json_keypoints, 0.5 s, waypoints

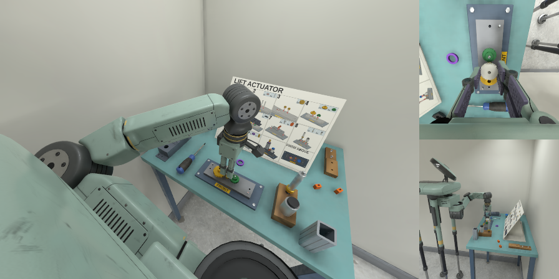R 505 142 86, 0 0 -100, -100 -1 0, 33. Base. Camera 226 45 486, 62 40 -68, 54 -84 0
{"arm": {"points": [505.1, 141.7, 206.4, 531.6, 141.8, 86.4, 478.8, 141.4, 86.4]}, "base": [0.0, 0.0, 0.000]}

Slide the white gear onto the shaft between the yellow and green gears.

{"arm": {"points": [505.2, 141.7, 194.0, 515.3, 141.7, 74.1, 495.3, 141.6, 74.0]}}
